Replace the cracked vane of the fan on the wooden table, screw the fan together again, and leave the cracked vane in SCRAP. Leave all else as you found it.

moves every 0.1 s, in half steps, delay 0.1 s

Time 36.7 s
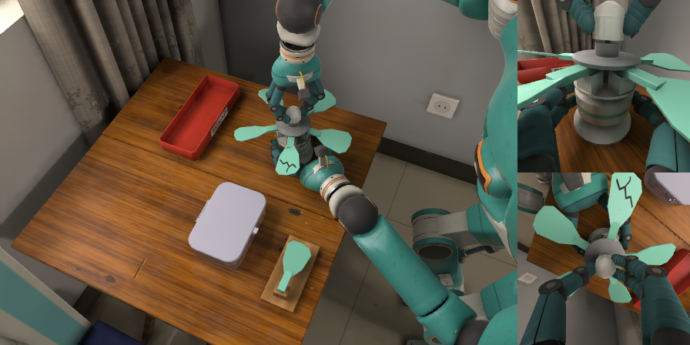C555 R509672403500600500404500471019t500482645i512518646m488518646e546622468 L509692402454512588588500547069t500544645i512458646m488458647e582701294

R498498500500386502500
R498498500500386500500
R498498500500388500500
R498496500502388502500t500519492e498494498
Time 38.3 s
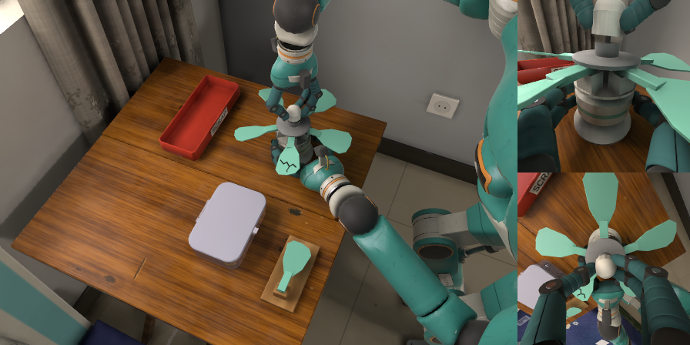C555 R508671403500600500584500555018t500483644i512518646m488518646e545622467 L509692402454512588589500546069t500544645i512458646m488458647e582701294

hold
Rt500522490i500482493m500482493
R500500500500500500500t500516493i500486495m500486495
hold
R498496498500506500500 Lm500532492
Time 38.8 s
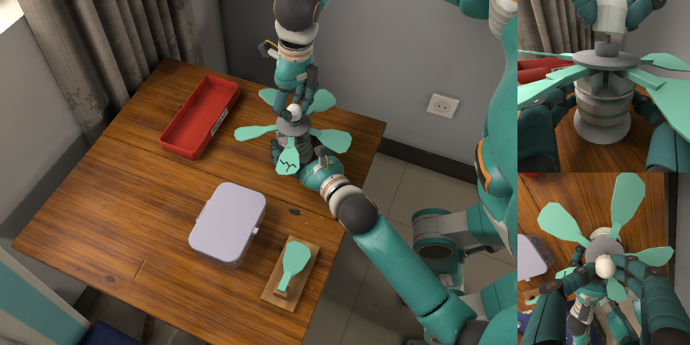C555 R508670403500600500564500577018t500483644i512518646m488518646e545622467 L509692402454512588589500547069t500544645i512458646m488458647e582701294

R491480495500532500500t500517493
R485464488500562500500
R476460481500584500500e477478478
R467466476500594498500t500519492i500484494m500484494
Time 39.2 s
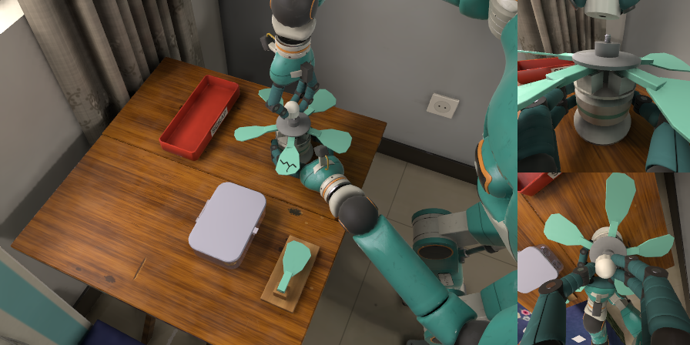C555 R506666401500600500581500559019t500482644i512518646m488518646e544620465 L509692402454512588589500547069t500544645i512458646m488458646e582701294

R461474472500598498500t500522490i500482493m500482493
R458482468500598500500t500524489i500480492m500480492
R458490468500600500500t500525488i500479491m500479491
R456496469498600500500
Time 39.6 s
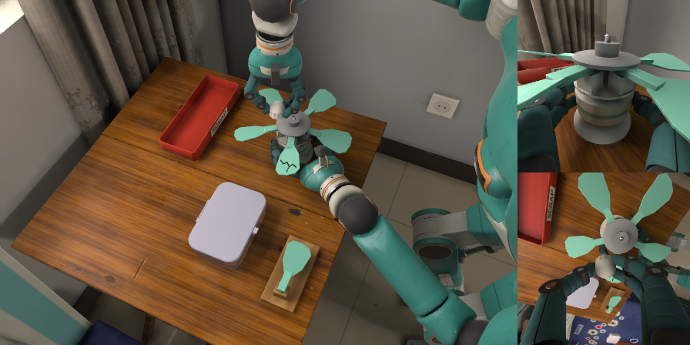C555 R498660395500600500599500490018t500483644i512518646m488518646e537617457 L509692402454512588589500547069t500544645i512458646m488458646e582701294

R456506469498600500500t500524488i500480491e475498460
R458516468500600500500e477500460
R463528472500600500500e480510464
R469538475498598500500e485516472
